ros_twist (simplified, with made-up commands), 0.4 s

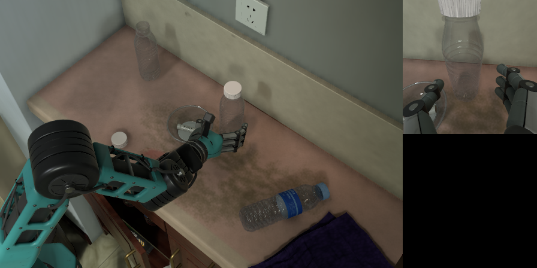R 327 -496 1097, 73 -59 -35, -61 -79 6, 76, tips 0 -46 122, 19 44 124, 0 45 123, -19 44 123. Camera -350 -408 2071, 56 -2 -83, -7 -100 -2

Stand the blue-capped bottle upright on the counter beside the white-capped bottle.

twist: {linear: {x: -0.070, y: -0.005, z: 0.045}, angular: {x: 0.33, y: 0.39, z: -0.04}}
gripper: {position: 0.077}
thumb: {thumb_x: 0.000, thumb_y: 0.000, thumb_z: 0.000}
index: {index_x: 0.000, index_y: 0.000, index_z: 0.000}
middle: {middle_x: 0.000, middle_y: 0.000, middle_z: 0.000}
ring: {ring_x: 0.000, ring_y: 0.000, ring_z: 0.000}
